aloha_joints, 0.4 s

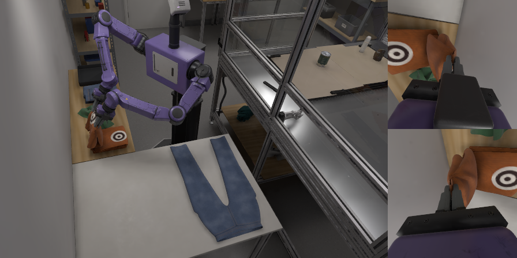R joints 139 25 27 123 50 49 -151, 533 -189 221, 60 -10 -80, -68 45 -57, 8. L joints 64 10 114 83 -111 -87 146, 604 -81 219, 48 -32 -82, 68 -45 57, 7. Torso joints 805. Base. Camera 1208 964 1329, -59 -39 -70, -61 79 7
[1.109, 0.168, 1.998, 1.442, -1.939, -1.526, 2.549, 0.08, 2.431, 0.429, 0.466, 2.148, 0.878, 0.857, -2.636, 0.08, 0.805, 0.000, 0.000, 0.000]

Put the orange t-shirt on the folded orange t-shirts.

[1.017, 0.296, 1.983, 1.654, -1.973, -1.554, 2.629, 0.07, 2.382, 0.368, 0.511, 2.243, 0.748, 0.954, -2.466, 0.05, 0.804, 0.000, 0.000, 0.001]
